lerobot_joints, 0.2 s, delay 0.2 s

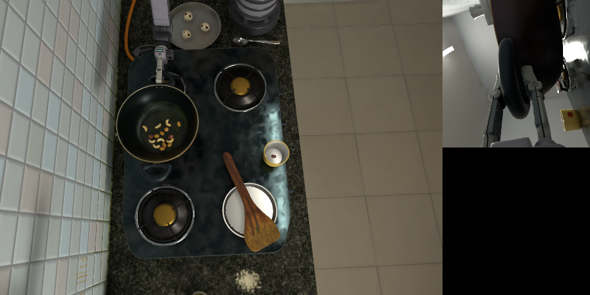R joints 14 62 111 123 91 -85, 526 43 221, 72 69 8, 6 5 -100, 16. Camera 734 486 1083, -20 -18 -96, -68 74 0
{"j1.pos": 13.7, "j2.pos": 62.3, "j3.pos": 111.3, "j4.pos": 123.2, "j5.pos": 91.0, "j6.pos": -85.0, "grip.pos": 17}

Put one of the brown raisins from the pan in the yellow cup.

{"j1.pos": 28.1, "j2.pos": 62.1, "j3.pos": 120.4, "j4.pos": 108.7, "j5.pos": 97.4, "j6.pos": -92.4, "grip.pos": 0}
